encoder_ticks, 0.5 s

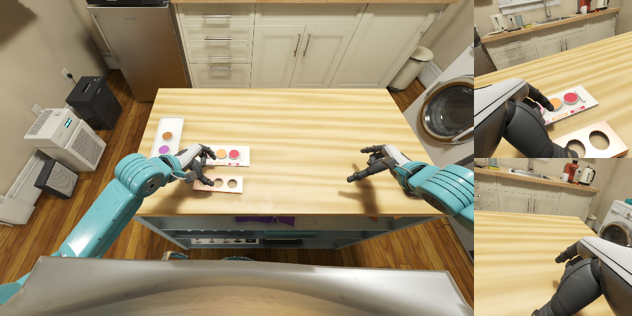R joints -16 60 -2 128 22 -53 89, 415 -338 74, 27 40 -87, 83 -56 0, 72, tips 16 -12 123, 15 106 124, 6 44 74. L joints 4 24 -26 127 19 -66 49, 395 85 56, 1 -51 -86, -100 -1 0, 48, tips 15 -3 124, 15 -90 125, 6 -43 74. Torso joints 354. Camera 121 2 555, 53 2 -85, 3 -100 0
1862,2735,2024,3506,2293,1449,3057,72,16,-12,123,15,106,124,6,44,74,2095,2323,1749,3493,2266,1292,2607,48,15,-3,124,15,-90,125,6,-43,74,354

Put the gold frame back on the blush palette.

2107,2605,1789,3547,2267,1316,2957,72,16,-12,123,15,106,123,6,44,74,2030,2343,1752,3559,2232,1286,2623,48,15,-3,124,15,-89,125,6,-43,74,353
